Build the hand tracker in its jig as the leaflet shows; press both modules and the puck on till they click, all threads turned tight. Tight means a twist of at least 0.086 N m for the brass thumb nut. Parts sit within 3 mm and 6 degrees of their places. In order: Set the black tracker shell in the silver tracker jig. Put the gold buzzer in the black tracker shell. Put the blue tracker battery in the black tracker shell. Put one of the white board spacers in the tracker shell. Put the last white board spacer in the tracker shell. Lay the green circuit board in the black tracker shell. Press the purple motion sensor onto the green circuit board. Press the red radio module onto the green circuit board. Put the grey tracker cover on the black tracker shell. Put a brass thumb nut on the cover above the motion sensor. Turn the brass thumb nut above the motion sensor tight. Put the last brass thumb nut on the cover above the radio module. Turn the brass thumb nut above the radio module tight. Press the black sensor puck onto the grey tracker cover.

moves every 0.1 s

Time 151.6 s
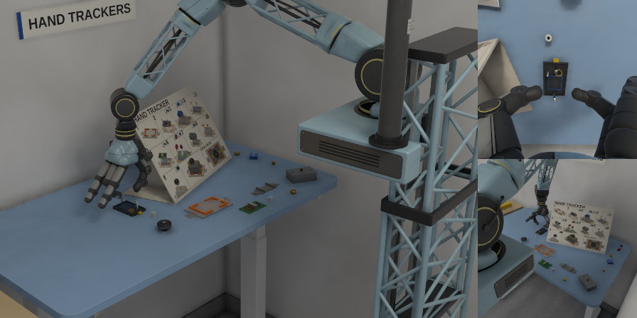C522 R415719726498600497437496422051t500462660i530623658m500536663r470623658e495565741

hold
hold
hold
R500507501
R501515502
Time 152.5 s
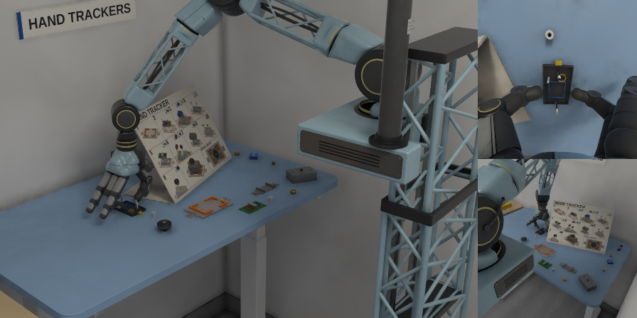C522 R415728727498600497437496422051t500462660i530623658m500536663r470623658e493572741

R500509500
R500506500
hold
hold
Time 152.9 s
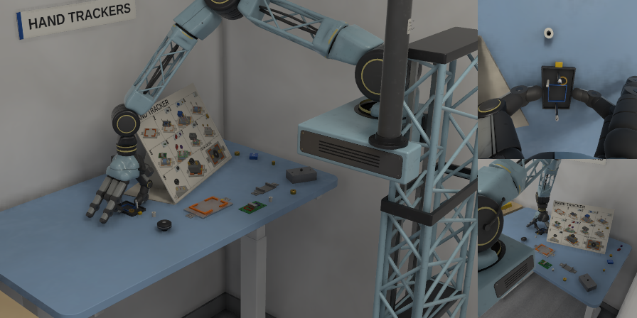C522 R415731727498600497437496422051t500462660i530623658m500536662r470623658e492574741

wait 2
Rt500502499i500501499m500497499r500501499
Rt500504499i500498502m500495498r500498502
R500499500i500496503r500496503
R500497500i500495504r500495504
R500493500t500503499i500496503m500496499r500496503
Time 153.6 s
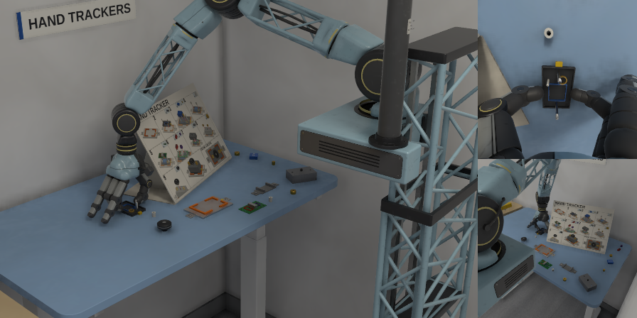C522 R415730727498600497437496422046t500464659i530616665m500533661r470616665e492574741

R501490500
R501488500t500502499i500501499m500496499r500501499
R500488500t500503499i500501499r500501499
R500489500i500501499m500495498r500501499
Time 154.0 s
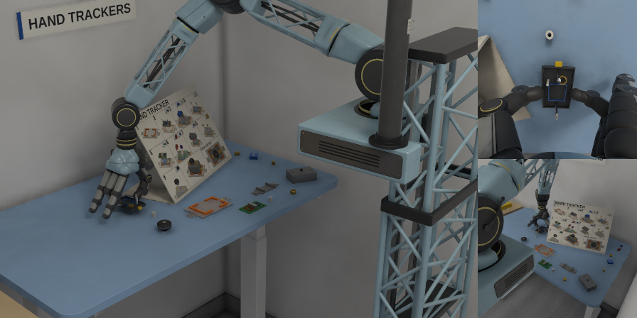C522 R415725727498600497437496422046t500464659i530611668m500533661r470611668e493570741

R500491500t500504499i500500499m500494498r500500499
Rt500505498i500500499m500493497r500500499
R500498501i500501500r500501500
Ri500502499r500502499
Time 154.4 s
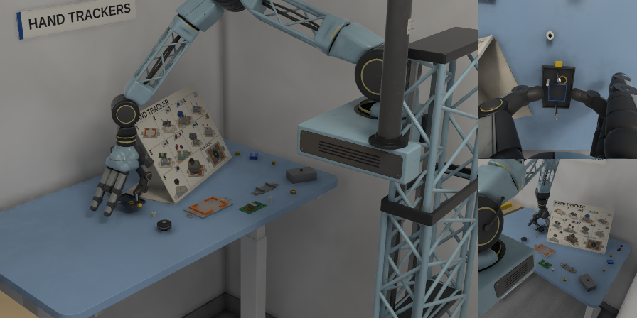C522 R415724728498600497437496422046t500464659i530608671m500533661r470608671e494569741

R500499500i500502499r500502499
hold
R501497497
R503493493501501501500
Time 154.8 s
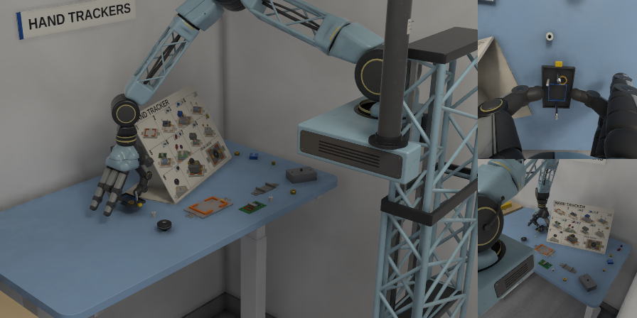C522 R415723727498600497437496423046t500464659i530607671m500533661r470607671e494568741

R506490486503504503500
R510489479505510505500
R512490475506515507500e494466455
R511492479505515507500e495471456
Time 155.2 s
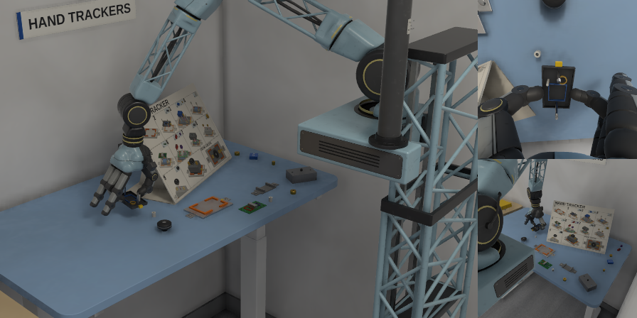C522 R419719718489599505426495433046t500464659i530607671m500533661r470607671e493557728

R510495485503514507500e495478458
R509497489502514506500
R508498489502514505500
R507497489502513506500
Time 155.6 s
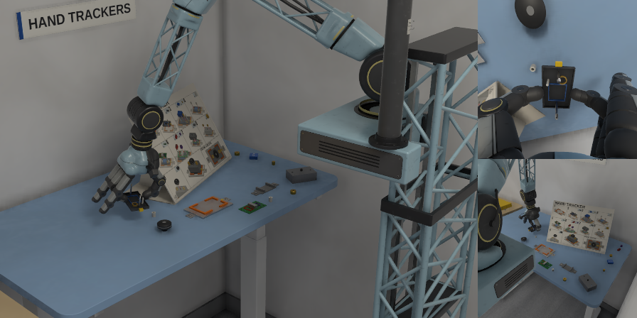C522 R422717713482598511414489450046t500464659i530607671m500533661r470607671e491548710

R508498489502513506500
R509497490501515506500
R510497490500518507500
R510497491499519508500
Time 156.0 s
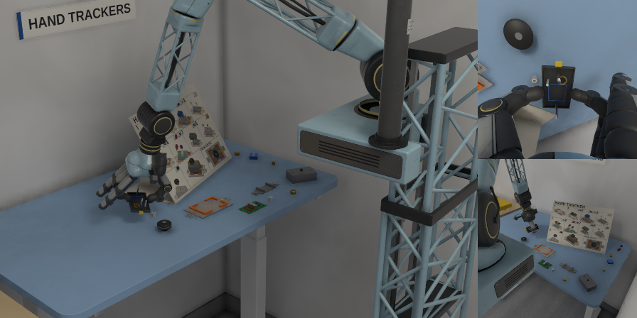C522 R425716709475595516406480472046t500464659i530607671m500533661r470607671e489545687

R509497490499519508500
R511497490497524509500
R515497488494532511500
R518497489491537512500
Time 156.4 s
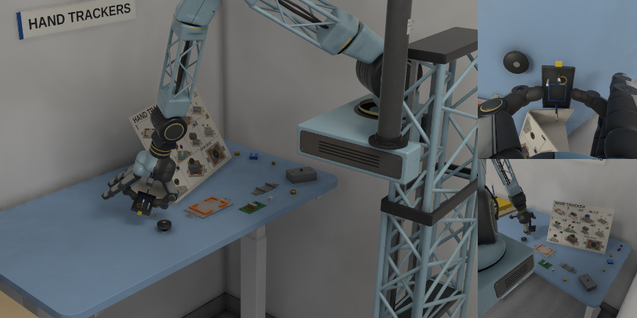C522 R430715704468592520407465513046t500464659i530607671m500533661r470607671e490544664

R518497491489538511500
R517498494488539510500e505496488
R517498496487539509500e504494498
R517498496486538508500e504492507
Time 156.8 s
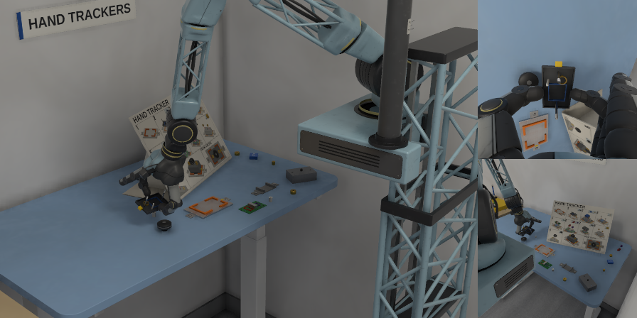C522 R438714702466591522437461567046t500464659i530607671m500533661r470607671e492543658

R516498499486538508500
R517499501486538508500
R516499502486538508500
R516499504486538508500
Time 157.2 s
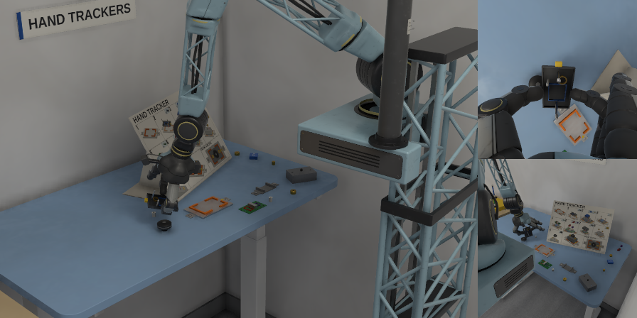C522 R445713702468592522490474596046t500464659i530607671m500533661r470607671e494539665

R516500506487538508500
R516500508487539508500
R516500509487539508500
R516500511487538508500e503495532
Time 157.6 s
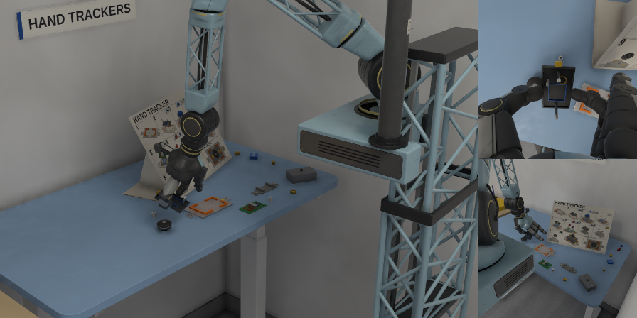C522 R452714705469592522548495588046t500464659i530607671m500533661r470607671e494536676

R516500511488538508500e503496534
R516501512488539508500e504497538
R517501514488539508500e505498541
R516502516487539507500e507499542
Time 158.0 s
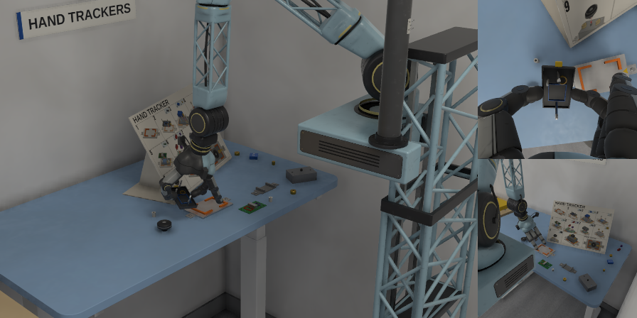C522 R458714711471593523587516546046t500464659i530607671m500533661r470607671e496535692

R516502517487539505500e509499541
R516503518486539502500e510499537
R516503520485540500500e509498531
R516504520485539498500
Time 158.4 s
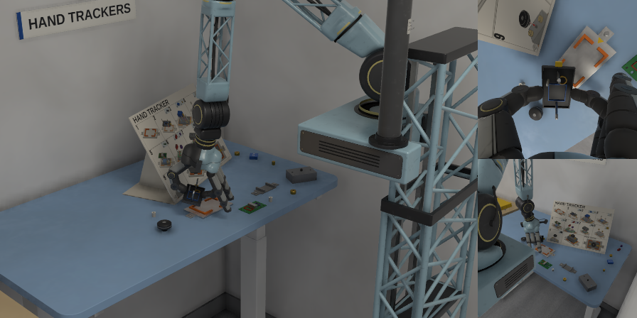C522 R466716719481597518596522485046t500464659i530607671m500533661r470607671e500535707

R516505521487536495500
R514506520488532494500
R511507516489525493500e481512457
R510508515491519493500e477518456
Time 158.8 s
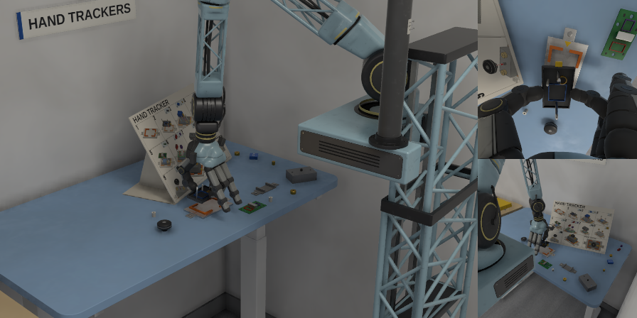C522 R472719727495600505581507442046t500464659i530607671m500533661r470607671e496537701

R511509515493515492500e478522467
R509512511495510494500e484521487
R507516508497504496500e489518502
R504513504e493512507
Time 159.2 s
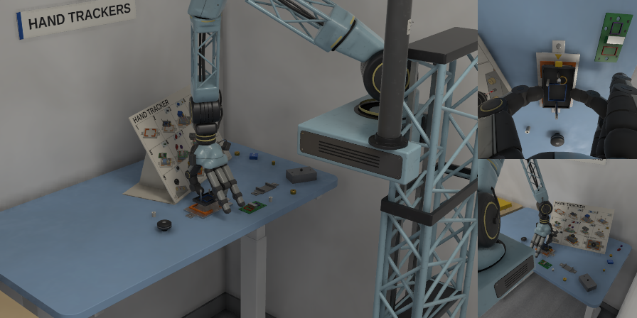C522 R475724731503600498574497433046t500464659i530607671m500533661r470607671e489545694

R501508502e496506505
Re498503502
hold
hold
hold
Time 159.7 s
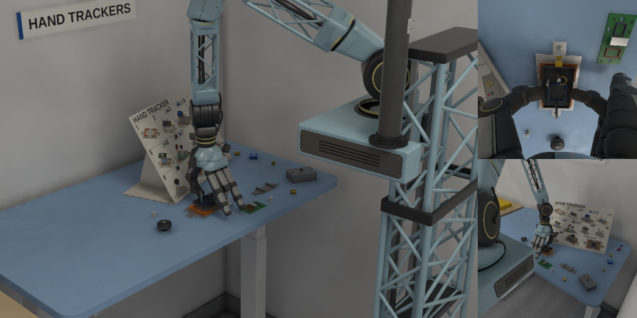C522 R475725731503600499574497433046t500464659i530607671m500533661r470607671e488547695

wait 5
R500501498
R499503496
R498503497
R498502498
